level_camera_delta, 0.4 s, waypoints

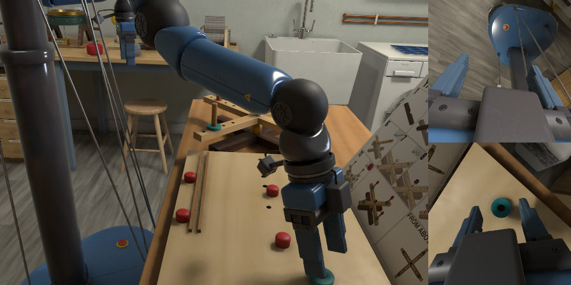R 176 365 407, 25 94 -23, -67 0 -74, 59. L -285 262 1225, 0 100 0, 39 0 -92, 94. Base. Camera 438, 1 42 91, 100 -3 0

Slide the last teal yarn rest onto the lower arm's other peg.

R500530500500500500500 L500500500 B500500500
